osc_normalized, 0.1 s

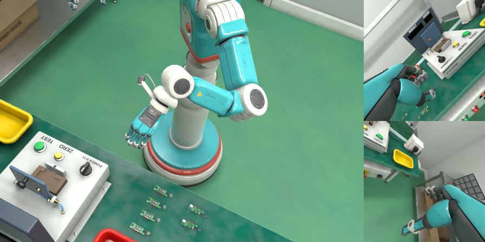R 369 6 980, 0 0 -100, 100 0 0, 63, tips 10 -8 81, 14 69 82, 3 70 83, -8 70 80, -19 69 68. L 347 351 876, 28 -7 -96, -75 -64 -17, 20, tips 11 -18 81, 14 -47 82, 3 -49 82, -8 -49 80, -18 -51 72. Camera 452 748 1535, -28 -50 -82, -93 34 11

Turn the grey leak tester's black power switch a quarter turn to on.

[0.000, 0.000, 0.000, 0.000, 0.000, 0.000, -1.00, 0.000, 0.000, 0.000, 0.000, 0.000, 0.000, 0.000, 0.000, 0.000, 0.000, 0.000, 0.000, 0.000, 0.000, 0.000, 0.087, 0.017, -0.001, -0.045, -0.020, 0.165, 0.22, 0.000, 0.000, 0.000, 0.000, 0.000, 0.000, 0.000, 0.000, 0.000, 0.000, 0.000, 0.000, 0.000, 0.000, 0.000]
